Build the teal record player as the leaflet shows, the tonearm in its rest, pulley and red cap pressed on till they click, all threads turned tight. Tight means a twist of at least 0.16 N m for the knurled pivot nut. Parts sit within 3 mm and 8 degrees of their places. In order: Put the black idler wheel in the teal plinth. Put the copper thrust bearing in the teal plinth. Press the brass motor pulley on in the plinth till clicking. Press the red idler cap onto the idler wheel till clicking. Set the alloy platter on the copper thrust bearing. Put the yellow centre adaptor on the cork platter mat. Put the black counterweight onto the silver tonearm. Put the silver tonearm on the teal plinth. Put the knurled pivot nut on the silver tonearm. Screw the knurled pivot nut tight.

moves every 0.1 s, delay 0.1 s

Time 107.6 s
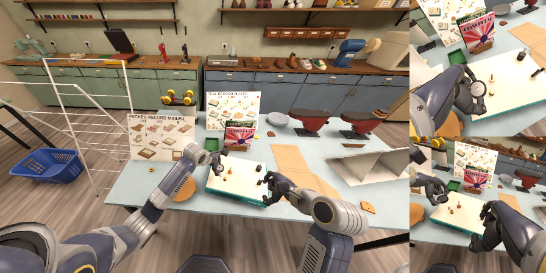C543 R556626305461591513529499596029t516517607i516577607m506543574r490540566l479539559e552638225 L521650344537591481483486402027t516481607i517425608m506455562r490457556l478458551e448632274

R500499498 L505529502
L500526500e496503493
L498517499500500499500
L498507499
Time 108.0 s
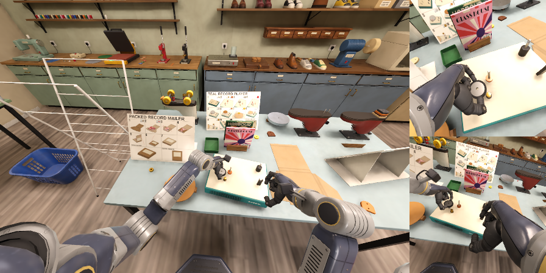C543 R557626304461591512528499596029t516517607i516577607m506543574r490540566l479539559e552638226 L523662345538590480482486403027t516481607i517425608m506455562r490457556l478458551e448632273

hold
hold
hold
L500500500501500500500
L500502500
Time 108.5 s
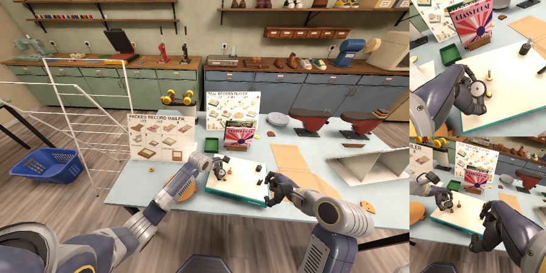C543 R557626304461591512528500596029t516517607i516577607m506543574r490540566l479539559e552638226 L523662345538590480482486403027t516481607i517425608m506455562r490457556l478458551e448632272

L500503500502500501500
L499504500
L499504499
L499504499
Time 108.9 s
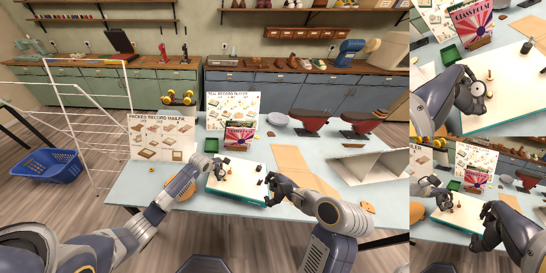C543 R557626304461591512528500596029t516517607i516577607m506543574r490540566l479539559e552638226 L523664346537591482482488402027t516481607i517425608m506455562r490457556l478458551e448633271

L500504500
L500505500
L500504499
L500504499
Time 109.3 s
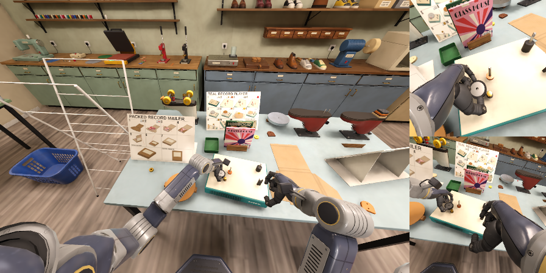C543 R557626304461591512528500596029t516517607i516577607m506543574r490540566l479539559e552638226 L523666346537591482482488402027t516482607i517425608m506455562r490457556l478458551e448633271

L499505499
L499505499
L500503499
L500501499
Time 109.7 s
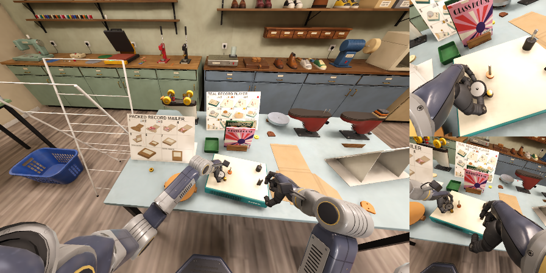C543 R557626305461591512528500596029t516517607i516577607m506543574r490540566l479539559e552638226 L523669346537591482482488402027t516482607i517425608m506455562r490457556l478458551e448633270

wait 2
Lt500494499i500506498
Lt500498500i500502500
Lt499501500i500499500
Lt499502500i500497500
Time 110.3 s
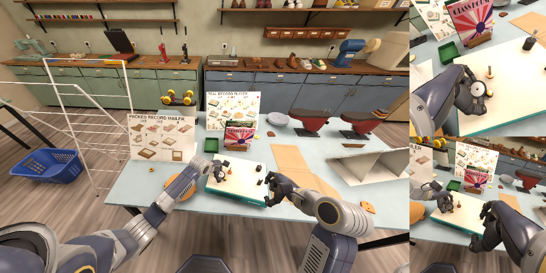C543 R557626305461591512528500596029t516517607i516577607m506543574r490540566l479539559e552638226 L523669346537591482482488402027t517482607i517425608m506455562r490457556l478458551e448633271

Lt500503501i500496500
hold
Lt500502501
Lm500501505r500500503l500501501
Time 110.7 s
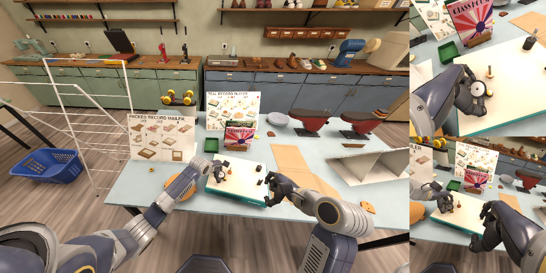C543 R557626304461591512528500596029t516517607i516577607m506543574r490540566l479539559e552638226 L523669346537591482482488402032t516485608i517421608m506455562r490457556l478458551e448633270

L500497499t499500500i499500501m500501506r500501504l500502505
L500489499m500500506r500502507l500501504
L500478499i499500500m500500506r500501504l500501503
L499467499m500500505r500499504l501502503
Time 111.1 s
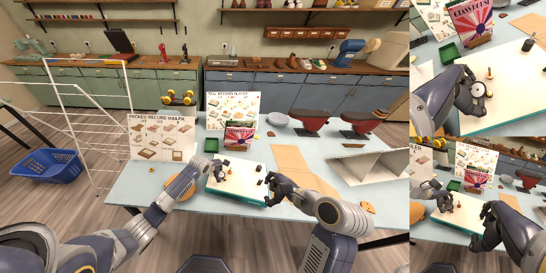C543 R557626304461591512528500596029t516517607i516577607m506543574r490540566l479539559e552638226 L523664346537591482482488402032t515485608i516421609m506456569r490459562l478460555e448633271

L498460498t501496498i501505499m500501505r500501504l501501504
L491461495501499500500t502489498i502512499
L481465490501498500500
L469474483501496500500i500502500
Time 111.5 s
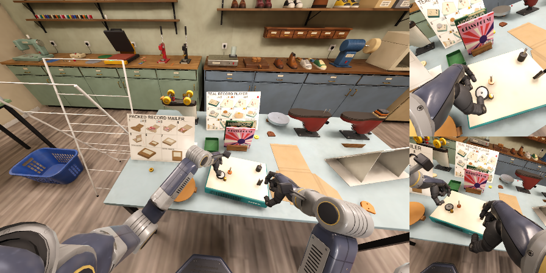C543 R557626304461591512528500596029t516517607i516577607m506543574r490540566l479539559e552638225 L519648344538591484484489402018t517477606i517431608m506457574r490460566l479461559e447632273

L460482478502495500500t500499499i500500499m500500499r500500499
L456486476502494500500t499503500i500504500m500499500r500499500
L455486476502494500500t500498500i500505500
L456487476502494500500i500504501r500500501
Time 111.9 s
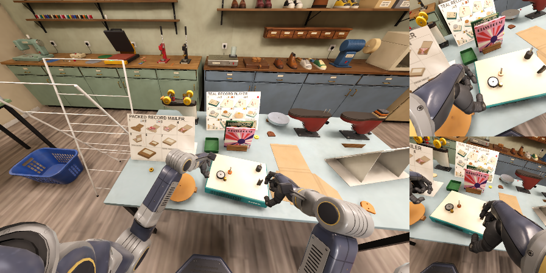C543 R557626305461591512528500596029t516517607i516577607m506543574r490540566l479539559e552638226 L501641334539592491493493400016t517476606i517434607m506456574r490459566l479461559e445637258

L456487477502494500500
L456486477502495500500t500499500
L456486476502495500500t500499499i501504498m500500499r500500499
L456487476502494500500t500498500i500500499m500501500r499500500
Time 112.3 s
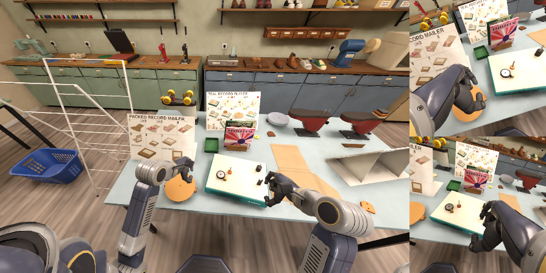C543 R557626305461591512528500596029t516517607i516577607m506543574r490540566l479539559e552639226 L482634325540592498502497400012t517473606i518435608m506456574r490460566l479461559e447639243

L456487476502494500500i500502499r500500499
L458487477501495500500i499498501m500500501r500500501
L462488479501495500500i500499501r501500500
L471491484501496500500r500500501
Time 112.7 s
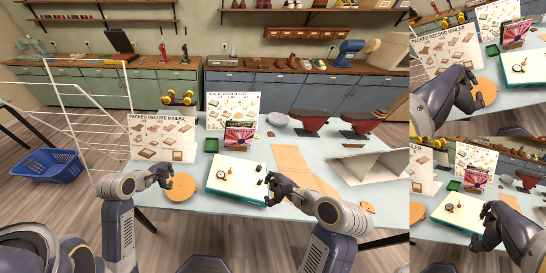C543 R557626305461591512528500596029t516517607i516577607m506543574r490540566l479539559e552639226 L466629316541591503510499400010t517471606i518436607m506457574r490460566l479461559e451639236

L480494489501498500500
L490497495
L497499498
Lr500500499
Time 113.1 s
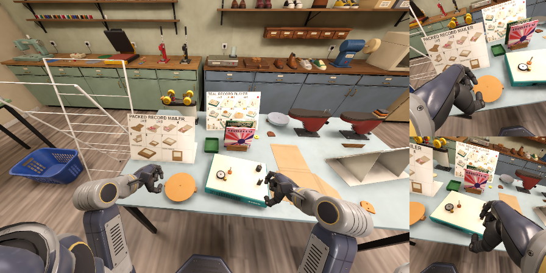C543 R557626305461591512528500596029t516517607i516577607m506543574r490540566l479539559e553639226 L459627312541591506513501401010t517471606i518435608m506456575r490460567l479461559e454638234

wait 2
B500498500
B500494500
B500490500
B499487500
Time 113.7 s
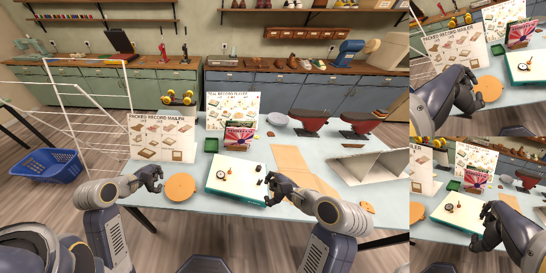C543 R557626305461591512528500596029t516517607i516577607m506543574r490540566l479539559e554639226 L459627313541591506512501401010t517471606i518435608m506456575r490460566l479461559e455638234

B499483500
B499479500
B500476500
B499473500
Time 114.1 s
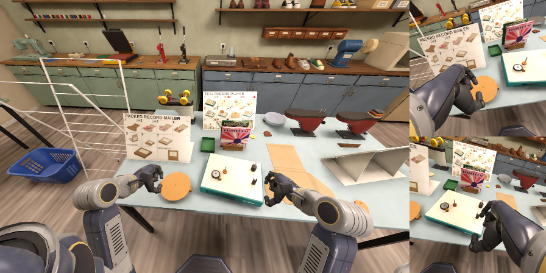C543 R557626305461591512528500596029t516517607i516577607m506543574r490540566l479539559e554639226 L459627312541591506512501401010t517471606i518435608m506456575r490460566l479461559e456638234

B499469500
B499465500
B499462500
B499459500
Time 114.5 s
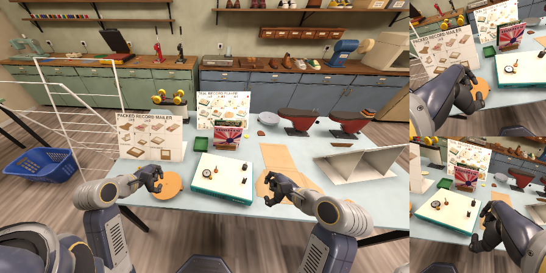C543 R557626305461591512528500596029t516517607i516577607m506543574r490540566l479539559e555639226 L459627312541591506512501401010t517471606i518435608m506456575r490460566l479461559e456638234

B499456500
B498453500
B498450500
B498447500
